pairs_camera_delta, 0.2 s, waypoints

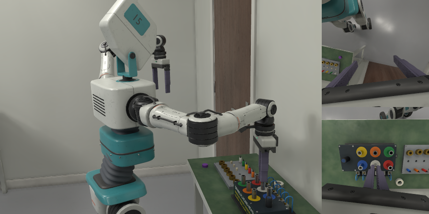R 371 255 1164, 5 97 23, 6 -23 97, 8. L 5 -99 1757, 5 97 23, -45 -18 87, 128. Base. Camera 652, -5 -97 -23

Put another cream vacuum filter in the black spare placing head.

R: position x=+1 y=+1 z=+0 rotation rx=+0.0 ry=+0.0 rz=-0.1 grip=+12 | base forward=+0 left=+0 turn_left=+0.0
